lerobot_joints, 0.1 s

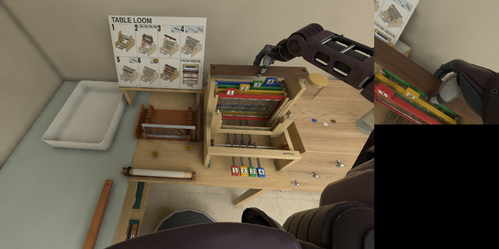R joints 89 66 -93 82 76 -48 38, 590 -374 1094, 7 16 -98, 97 -23 3, 39, tips 13 12 104, 20 64 106, 6 64 105, -9 36 47, -18 35 43. Torso joints 777. Base. Head -10 56. Camera 121 -15 1486, 55 -9 -83, -17 -99 0
{"j1.pos": 88.9, "j2.pos": 66.1, "j3.pos": -93.0, "j4.pos": 81.8, "j5.pos": 75.8, "j6.pos": -48.2, "j7.pos": 38.1, "grip.pos": 49, "thumb_x.pos": 12.7, "thumb_y.pos": 12.1, "thumb_z.pos": 104.3, "index_x.pos": 19.8, "index_y.pos": 63.8, "index_z.pos": 105.5, "middle_x.pos": 5.7, "middle_y.pos": 64.0, "middle_z.pos": 104.6, "ring_x.pos": -8.9, "ring_y.pos": 36.2, "ring_z.pos": 46.6, "little_x.pos": -18.4, "little_y.pos": 35.3, "little_z.pos": 42.9, "t1.pos": 776.9, "forward.pos": 0.0, "left.pos": 0.0, "turn_left.pos": 0.0, "pan.pos": -9.9, "tilt.pos": 55.9}

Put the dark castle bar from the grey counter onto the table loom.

{"j1.pos": 88.5, "j2.pos": 65.5, "j3.pos": -93.0, "j4.pos": 80.5, "j5.pos": 76.2, "j6.pos": -47.7, "j7.pos": 37.4, "grip.pos": 30, "thumb_x.pos": 13.5, "thumb_y.pos": 28.0, "thumb_z.pos": 101.7, "index_x.pos": 19.0, "index_y.pos": 55.9, "index_z.pos": 104.3, "middle_x.pos": 5.1, "middle_y.pos": 56.2, "middle_z.pos": 102.3, "ring_x.pos": -9.1, "ring_y.pos": 36.4, "ring_z.pos": 46.3, "little_x.pos": -18.0, "little_y.pos": 34.9, "little_z.pos": 43.3, "t1.pos": 776.9, "forward.pos": 0.0, "left.pos": 0.0, "turn_left.pos": 0.0, "pan.pos": -9.9, "tilt.pos": 55.8}
